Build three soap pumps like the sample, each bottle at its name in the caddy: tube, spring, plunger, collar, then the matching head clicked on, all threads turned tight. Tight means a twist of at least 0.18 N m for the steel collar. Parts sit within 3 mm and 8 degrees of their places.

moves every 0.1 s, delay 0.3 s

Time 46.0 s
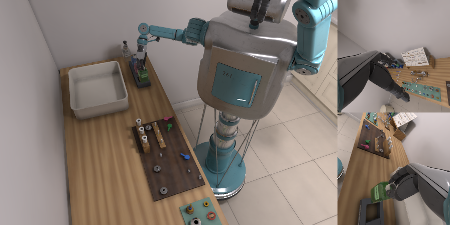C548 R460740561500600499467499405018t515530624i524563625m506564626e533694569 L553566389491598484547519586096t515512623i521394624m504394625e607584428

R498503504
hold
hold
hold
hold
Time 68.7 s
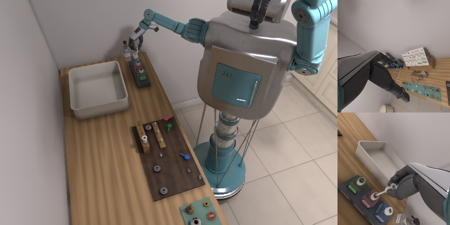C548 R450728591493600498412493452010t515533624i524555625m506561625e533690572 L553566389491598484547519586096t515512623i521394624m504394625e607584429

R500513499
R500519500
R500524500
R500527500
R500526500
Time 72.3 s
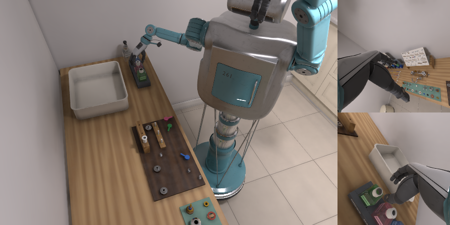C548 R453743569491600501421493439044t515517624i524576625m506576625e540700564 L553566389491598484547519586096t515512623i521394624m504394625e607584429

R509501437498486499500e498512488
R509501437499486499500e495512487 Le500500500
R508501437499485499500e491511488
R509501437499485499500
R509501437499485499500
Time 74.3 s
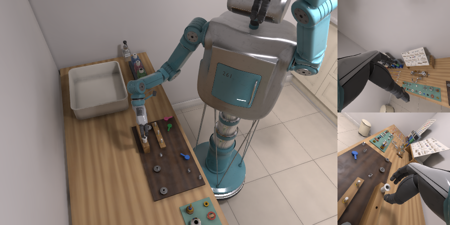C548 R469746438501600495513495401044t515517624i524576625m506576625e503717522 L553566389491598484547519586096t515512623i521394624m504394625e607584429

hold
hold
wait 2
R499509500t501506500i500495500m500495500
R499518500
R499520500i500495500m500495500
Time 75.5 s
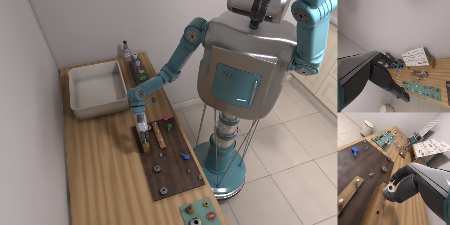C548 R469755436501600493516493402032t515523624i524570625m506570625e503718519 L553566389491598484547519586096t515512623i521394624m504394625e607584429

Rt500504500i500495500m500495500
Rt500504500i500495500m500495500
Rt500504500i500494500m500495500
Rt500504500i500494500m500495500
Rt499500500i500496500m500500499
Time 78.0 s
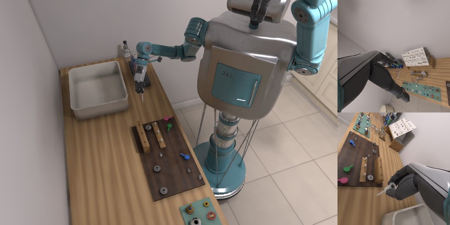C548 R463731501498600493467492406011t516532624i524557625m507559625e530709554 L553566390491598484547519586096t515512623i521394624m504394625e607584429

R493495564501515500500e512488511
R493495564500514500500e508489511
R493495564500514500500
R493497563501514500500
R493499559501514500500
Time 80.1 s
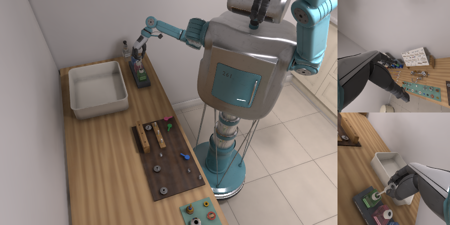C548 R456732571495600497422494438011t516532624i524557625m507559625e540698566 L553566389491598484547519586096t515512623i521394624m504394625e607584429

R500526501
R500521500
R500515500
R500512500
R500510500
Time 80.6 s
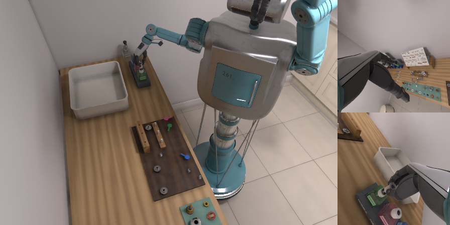C548 R456744572495600497422494438011t517532624i525558625m507559625e540702563 L553566389491598484547519586096t515512623i521394624m504394625e607584429

R500508500
R500506500
R500504500
hold
R500500500
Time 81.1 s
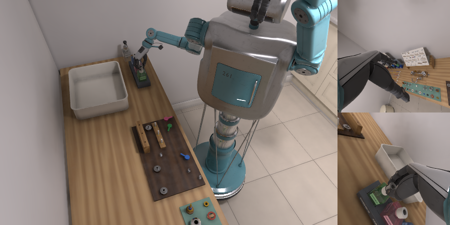C548 R456750572495600497422494438011t517532624i525558625m507559625e539703561 L553566389491598484547519586096t515512623i521394624m504394625e607584429

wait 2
R500500500500499500500t500505499i499497499m500497499
Rt500499500i500499500m500499500
Ri500501500m500501500
Rt500499500i500502500m500502500
Rt500499500i500503500m500503500
R501500500500501500500t500498500i500503500m500503500
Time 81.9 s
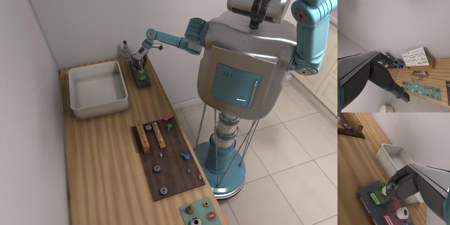C548 R456751571495600497422494437012t517531624i525558625m507559625e539703561 L553566389491598484547519586096t515512623i521394624m504394625e607584429

R501501500t500491500i500511500m500510500
R501499500t499491500i500511500m500510500
R501488498t499494500i499509500
R503478492500499500500
R507482473500494500500e510503495
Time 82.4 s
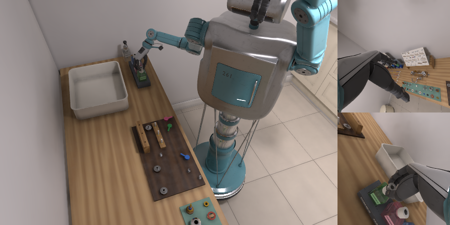C548 R456751571495600497422494438021t516527624i525563625m507564625e539704561 L553566389491598484547519586096t515512623i521394624m504394625e607584429

R512493453500490500500
R514502442500488500500
R515507440500486500500
R514508440499486500500
R514508440499486500500
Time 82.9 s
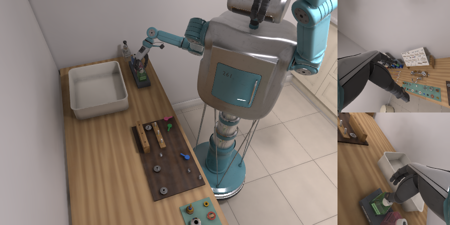C548 R459744561495600497427494432036t516521624i524572625m507572625e543705559 L553566390491598483547519586096t515512623i521394624m504394625e607584429

R515509440499486500500
R515509440499486500500
R514508441499487499500
R513508441499487499500e494501501
R514508441500486500500e486491518
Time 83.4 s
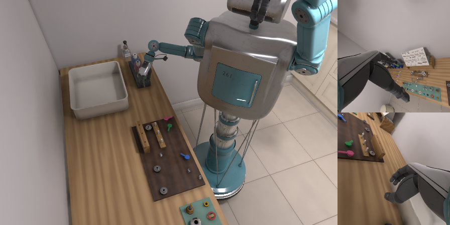C548 R466748528496600496446494416036t516521624i524572625m507572625e549710551 L553566389491598484547519586096t515512623i521394624m504394625e607584429

R515508441500486500500e475488524
R515509440499487500500e464490520
R515509440499487500500e460497507
R515509441499486500500
R514509441499486500500
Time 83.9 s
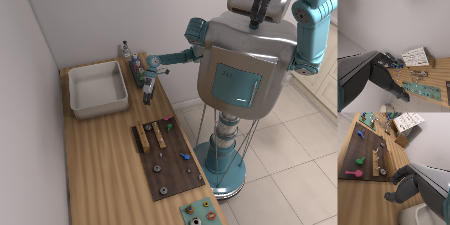C548 R474753496497600495469495405036t516521624i524572625m507572625e543709553 L553566389491598484547519586096t515512623i521394624m504394625e607584429

R514509440499486499500
R514508440499487499500
R514508441499487500500e478517456
R515509441500486500500e481515453
R514509442500487500500e482511452
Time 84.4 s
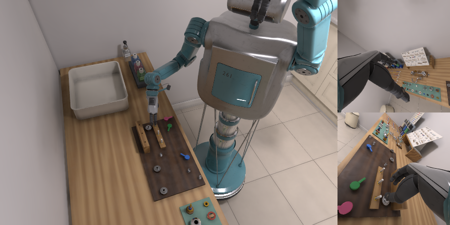C548 R482758460500600494496494400036t516521624i524572625m507572625e522716542 L553566389491598484547519586096t515512623i521394624m504394625e607584429

R513510447499488500500e485508454
R510512458499490500500
R507512471499493500500
R504507485499496500500
hold
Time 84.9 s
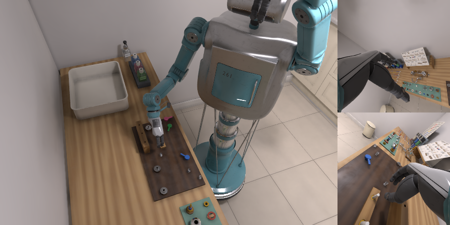C548 R488763433501600494518494402036t516521624i524572625m507572625e514721521 L553566389491598484547519586096t515512623i521394624m504394625e607584429

hold
hold
hold
hold
hold
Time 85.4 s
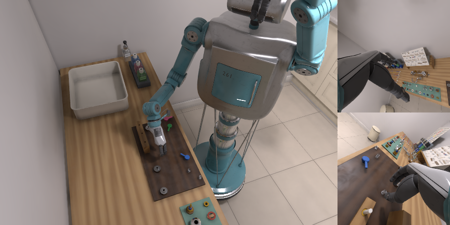C548 R490766425501600493525493403036t516521624i524572625m507572625e512722514 L553566389491598484547519586096t515512623i521394624m504394625e606584430

R500509500t499505500i500495500m500495500
R500518500501500499500
R500520500i500495500m500495500
R499516500t500504500i500495500m500495500
R500511500i500495500m500495500
R500507500t500503500i500495500m500495500
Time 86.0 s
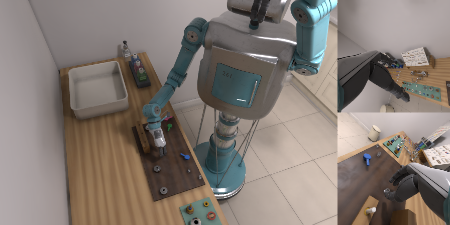C548 R490771425502600494525493403028t515525624i524568625m507568625e512722514 L553566389491598484547519586096t515512623i521394624m504394625e606584430

Rt500503500i500494500m500494500
Rt500504500i500495500m500494500
Rt500504500i500494500m500494500
R500500500t500504500i500494500m500494500
Rt500504501i500494500m500494500
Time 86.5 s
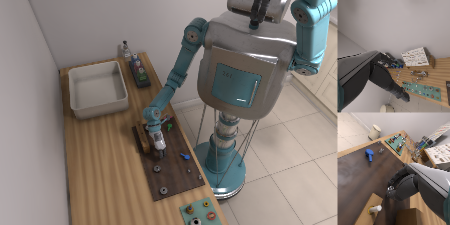C548 R490775425502600494525493403016t515529624i524561626m507560626e512722513 L553566389491598484547519586096t515512623i521394624m504394625e606584430

Rt500499500i500494499m500499499
Rt500503499i499499499m499498498
Rt501508497i499498498m499497497
Ri499500499
R500499501i500498499m500497499
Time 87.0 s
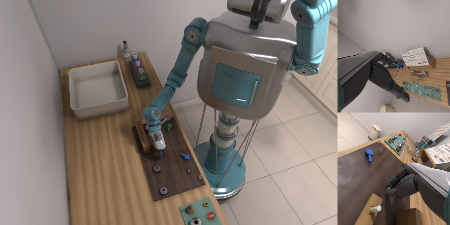C548 R490775425502600494525493403007t515532625i524552625m507555626e512722513 L553566389491598484547519586096t515512623i521394624m504394625e606584430

R498491505500501500500t500506498
R494482513500503500500i499497499
R487479529500508500500i499497499m500496499
R481480543500512500500e509495538
R478482552500514500500e512493543
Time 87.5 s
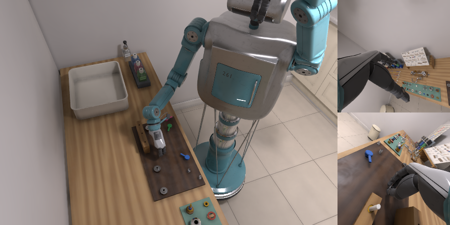C548 R489773426502600494524493403004t516534624i524553625m506554625e512722514 L553566389491598484547519586096t515512623i521394624m504394625e606584430

R476484555500515500500t500508498i499496499m499495498e513490544
R475485556500515500500t500509498e513488542
R475484556500515500500e514486539
R475484556501515500500e515485535
R475485556501516500500
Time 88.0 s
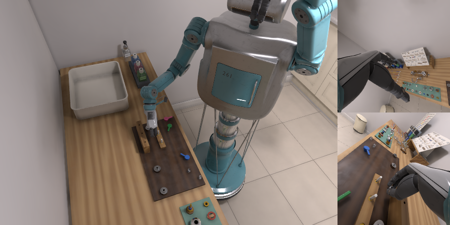C548 R478762454500600493497493400004t516534624i523553625m506554625e518717538 L553566389491598484547519586096t515512623i521394624m504394625e607584429

R476485556500516500500
R476485556500515500500
R477486557501515500500
R478487558501516500500
R480488559500516500500e516487516
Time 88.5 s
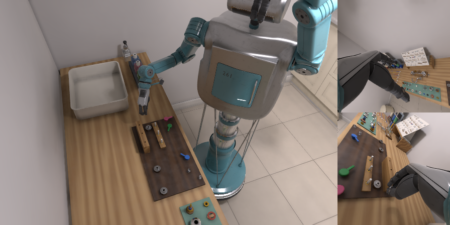C548 R466754481498600493472493404004t516535624i523553625m506554626e525711552 L553566389491598484547519586096t515512623i521394624m504394625e607584428

R481489559500515500500t499508497e515489513
R483491560501515500500
R484492560501515500500
R486494561500516500500
R488495562500516500500
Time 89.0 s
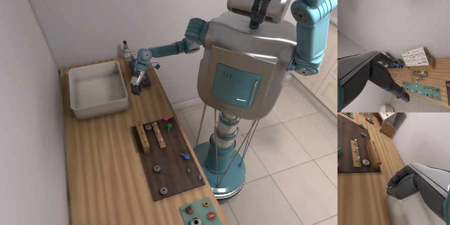C548 R455747513497600494446493416004t515535624i523553625m506554626e533703562 L553566389491598484547519586096t515512623i521394624m504394625e606584430

R490496562501515500500t499505499i500498499m500496498
R491497562501515501500t499506498
R492498562501516501500
R493498563500516500500
R493498563500515500500t499507498
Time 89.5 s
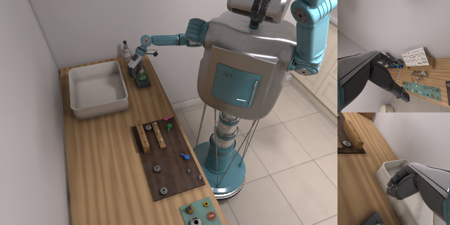C548 R449744546495600495425493435004t515534624i524552625m506554626e538696568 L553566389491598484547519586096t515512623i521394624m504394625e606584430

R493498563501515500500t500508497i499497499m500495497
R493499562501516500500t500509497
R493499562501516500500
R494500561501515500500t500509498
R494501557501514500500
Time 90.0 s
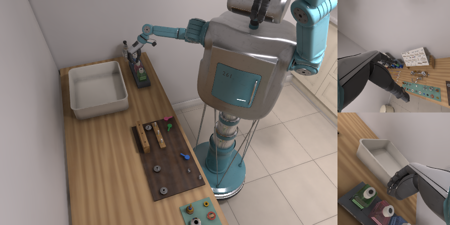C548 R446743580494600496409493459004t514535623i524552625m506554625e537692571 L553566389491598484547519586096t515512623i521394624m504394625e606584430

R494505545501512500500
R496508532501509500500
R498506516
R499502505
Rt500505498i499498499m500495498
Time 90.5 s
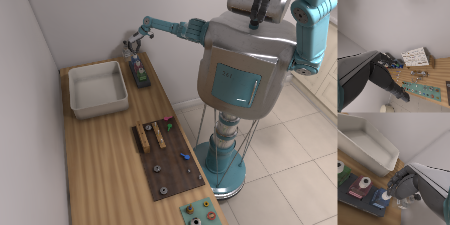C548 R443744609493600498402493483003t515535624i524552625m506554625e526687574 L553566389491598484547519586096t515512623i521394624m504394625e606584430

hold
R500501500
Ri500499500
hold
hold
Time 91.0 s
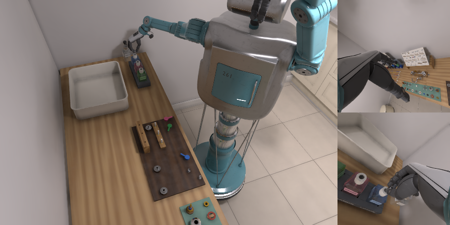C548 R443745612493600499401493485004t514534624i523552625m507554625e522687574 L553566389491598484547519586096t515512623i521394624m504394625e606584430

R499504499
R499508499
R499507500
R499505500
R500504500
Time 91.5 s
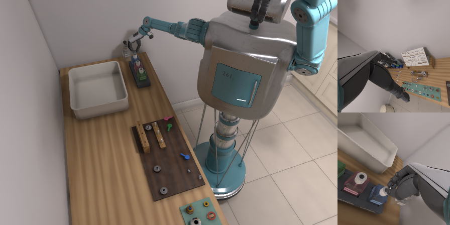C548 R443746612493600499401493485004t515534624i524553625m507554625e522687573 L553566389491598484547519586096t515512623i521394624m504394625e606584430

R500504500
R500504500
R500503500
R500503500
Rt500508498i499497499
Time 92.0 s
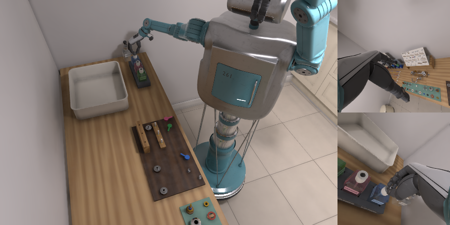C548 R442749612493600499401493485004t515534624i524553625m507554625e521688572 L553566389491598484547519586096t515512623i521394624m504394625e606584430

Rt500509498m499494498
hold
Rm499494497
Ri499496499
hold
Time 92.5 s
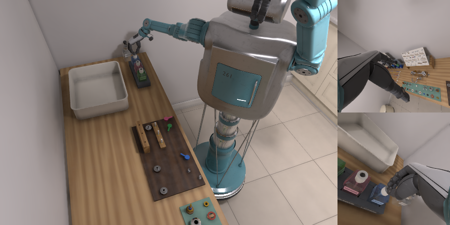C548 R442749612493600499401493485003t515535623i523553625m506554626e520688572 L553566389491598484547519586096t515512623i521394624m504394625e606584430

hold
hold
R499503500
hold
R500502501
R501500501t501507498i500497498
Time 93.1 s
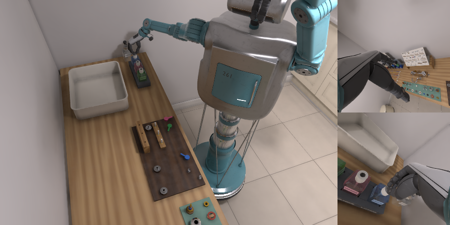C548 R442749612493600499401493485003t514535624i523553625m506554626e520688572 L554566389491598484547519586096t515512623i521394624m504394625e606584430

R503500500t500505499i500498499m500495498
hold
R501500499
R499500498t500506498
R498500499
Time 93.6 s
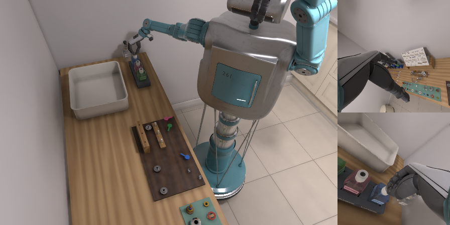C548 R443750612493600499401493485003t515535624i524552625m506554625e520688572 L553566389491598484547519586096t515512623i521394624m504394625e606584430

hold
hold
hold
R500500501
hold
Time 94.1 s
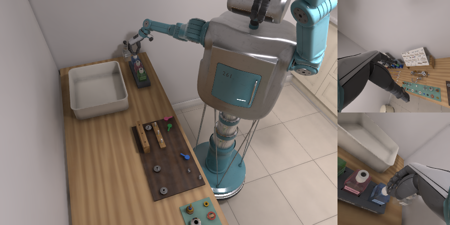C548 R442750611493600499401493485004t515534624i524552625m506554626e520688572 L553566389491598484547519586096t515512623i521394624m504394625e606584430

hold
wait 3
Rt500503499i500499500m500498499
R500500500500499500500t500499500i500499500m500499500
R500500500500500500500i500501500m500501500
Rt500499500i500502500m500502500
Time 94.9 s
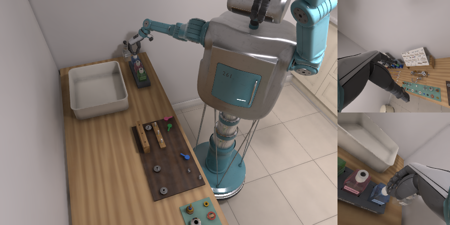C548 R442750612493600499401493485004t515534624i524552625m506554626e520688572 L553566389491598484547519586096t515512623i521394624m504394625e606584430

R501500500t500498500i500503500m500503500
Rt500497500i500504500m500503500
Rt500492500i500512500m500511500
R500498499t500491500i500514500m500513499
R502488495t501494500
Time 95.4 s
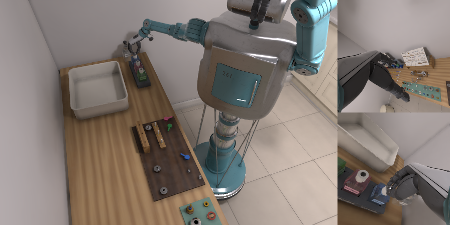C548 R443750612493600499401493485009t515532624i524555625m506557626e520688572 L553566389491598484547519586096t515512623i521394624m504394625e606584430

R505479488500498500500t501498500m500505500
R513483471500492500500
R520493453500485500500
R524501443500481500500
R524504440499480500500
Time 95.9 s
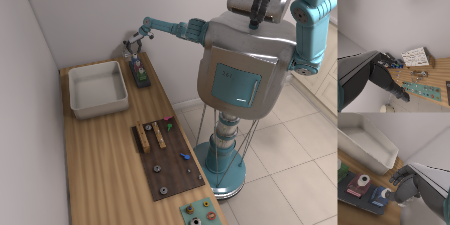C548 R444744608493600499402493482031t515524624i524569625m506570625e525688573 L553566389491598484547519586096t515512623i521394624m504394625e606584430

R524506440499480500500
R524507441499480500500
R525507441499480500500
R525507440499480500500
R524507440499480500500
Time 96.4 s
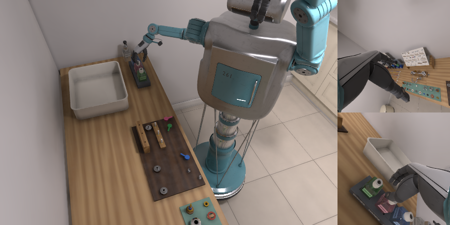C548 R456745577494600498413494451031t515524624i524569625m506570626e543693570 L553566389491598484547519586096t515512623i521394624m504394625e606584430

R524507440499480499500
R524507440499481499500
R524506441499481500500
R524506441499480500500
R524506441500480500500
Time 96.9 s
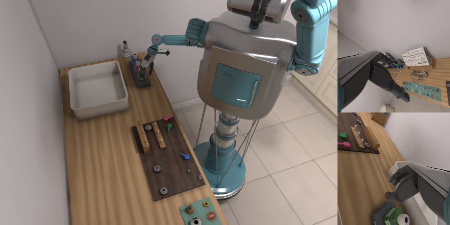C548 R469748545496600495436494423031t515524624i524569625m506570626e554696564 L553566389491598484547519586096t515512623i521394624m504394625e606584430

R524506441500480500500
R524506441499481499500e494513489
R523506441499481499500e490515488
R523506441499481500500e478507500
R523506441500480500500e463499513
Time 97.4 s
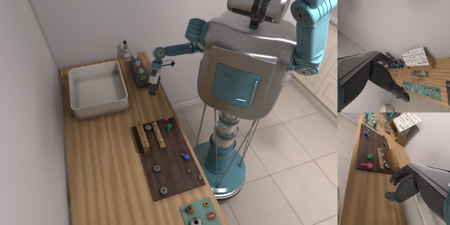C548 R481752513497600494468494406031t515524624i524569625m506570626e555700560 L553566389491598484547519586096t515512623i521394624m504394625e606584430

R524506442500481500500e454502508
R525506442499481499500
R525506441499481499500
R524506440499481500500
R524506441500481500500e470527457
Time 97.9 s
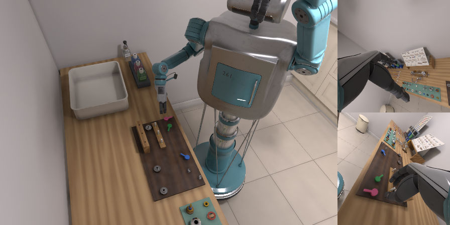C548 R494755482500600494502494400031t515524624i524569625m506570626e541704560 L553566390491598484547519586096t515512623i521394624m504394625e607584429

R523506442500481499500e473525450 Le500500499
R523506441499480499500e475521446
R524506440499480500500e478516442
R524506441500481500500e482512439
R524505441500481500500e486507437
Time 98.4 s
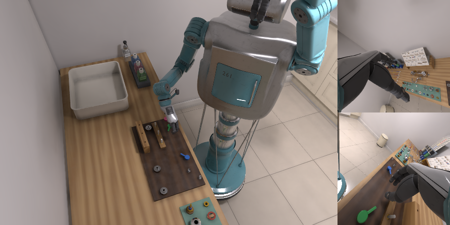C548 R506758450503600494537494407031t515524624i524569625m506570626e524717541 L553566390491598483547519586096t515512623i521394624m504394625e607584429

R524505441499481499500e490502435
R524506442499481499500e485494437
R523508446499483500500e480487441
R517510457499486500500e480484453
R511510471499490500500e485485465
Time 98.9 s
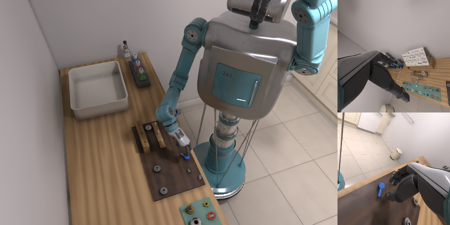C548 R519762418505600495568493427031t515524624i524569625m506570626e514723507 L553566389491598484547519586096t515512623i521394624m504394625e607584429

R505507485499495500500e492491482
hold
R501500500
hold
hold
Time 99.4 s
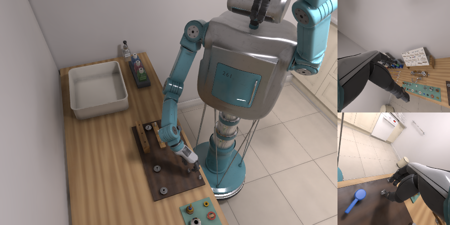C548 R525766401505600496581494442030t515524624i524569625m506570626e506716485 L553566389491598484547519586096t515512623i521394624m504394625e607584429

hold
hold
R499509500t500504500i500495500m500495500
R499517500500499499500e497498498
R499519500t500504500i500495500m500494500e494497497
R498516500t500504500i500495500m500494500e497498497
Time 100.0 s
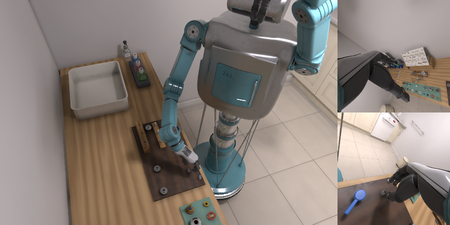C548 R525767401505600496581493441030t515524624i524569625m506570626e506716485 L553566389491598484547519586096t515512623i521394624m504394625e607584429

R499512501i500495500m500494500e501499498
R500507500t500503500i500495500m500494500e501500499 Le501500500
R501503500t500503500i500495500m500494500
Rt500504500i500495500m500494500
Ri500495500m500494499
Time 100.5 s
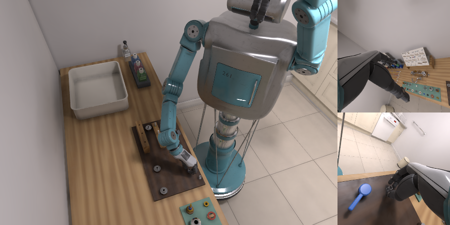C548 R525775401506600496581493442016t516530624i524561625m506560626e505715484 L553566390491598484547519586096t515512623i521394624m504394625e607584428

Rt499504500i499494500m500495499
Rt499500500i499497500m500499499
Rt500504499i499499499m500498499
Rt501509497i499498498m500496498
R499499501t501508498i500499499m500497499
